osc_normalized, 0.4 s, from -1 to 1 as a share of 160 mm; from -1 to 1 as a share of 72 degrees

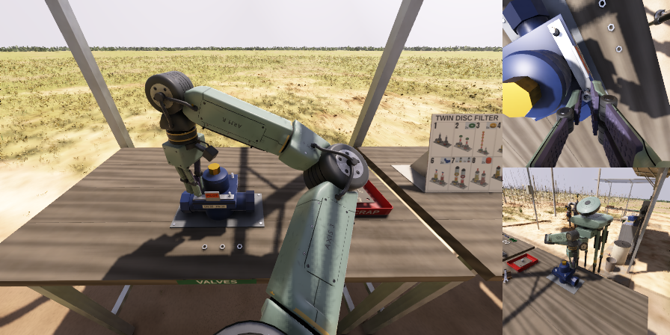R 596 150 150, 0 0 -100, -90 44 0, 11. Base. Camera 244 -1 465, 81 -1 -58, -1 -100 0

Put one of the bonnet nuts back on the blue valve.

[0.000, -0.004, -0.074, -0.009, -0.013, -0.257, 0.88, 0.000, 0.000, 0.000]
